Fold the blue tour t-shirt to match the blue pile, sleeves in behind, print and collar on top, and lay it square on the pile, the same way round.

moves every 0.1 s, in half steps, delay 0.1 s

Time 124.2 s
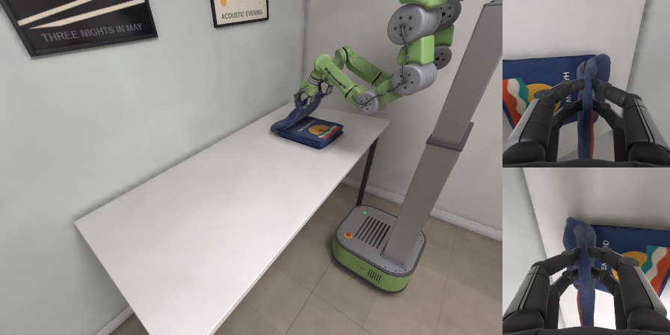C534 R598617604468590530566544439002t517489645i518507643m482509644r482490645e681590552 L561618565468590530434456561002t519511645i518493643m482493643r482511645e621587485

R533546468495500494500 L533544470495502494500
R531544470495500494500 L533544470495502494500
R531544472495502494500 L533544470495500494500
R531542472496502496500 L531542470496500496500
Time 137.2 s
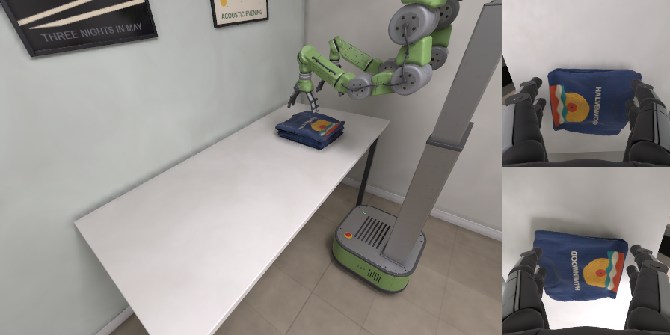C534 R609609610498600501574502433126t518426647i518574646m482575646r482425646e669573565 L557609552499600502425498567126t519575646i518426646m482426646r482575646e608571496

R491478523 L479480506498500498500
R492480521500500498500 L480482504
R494484517500500498500 L482484504498500498500
R493486513500500498500 L486486504
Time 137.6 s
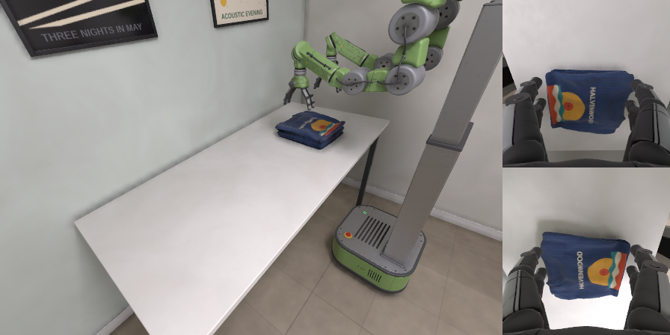C534 R607606615500600501575501434126t518426647i518574646m482575646r482425646e665568569 L553606553500600500425500567126t519575646i518426646m482426646r482575646e604566499

R497490508 L492490503
R500496502500500500500
hold
hold
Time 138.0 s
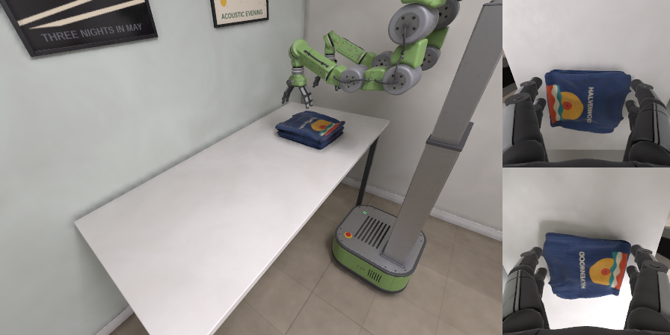C534 R606605616500600500575500434126t518426647i518574646m482575646r482425646e664567570 L552605554500600500425500567126t519575646i518426646m482426646r482575646e603565500

hold
R502498498
hold
L500502500
hold
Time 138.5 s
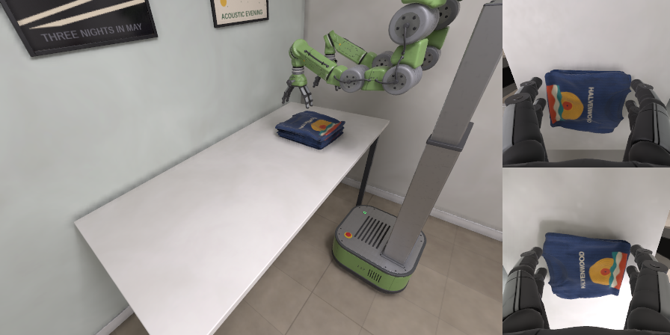C534 R606605616500600500575500434126t518426647i518574646m482575646r482425646e664567570 L551605554500600500425500567126t519575646i518426646m482426646r482575646e602565500

hold
hold
R499504508t500506500i500493500m500494500r500506500 L496502500t500493500i500506500m500507500r500494500
R496510519t500511500i500488500m500488500r500512500 L487508506t500487500i500512500m500512500r500488500
R495514525500500502500t500511500i500488500m500488500r500512500 L481514508502498502500t500487500i500512500m500512500r500488500
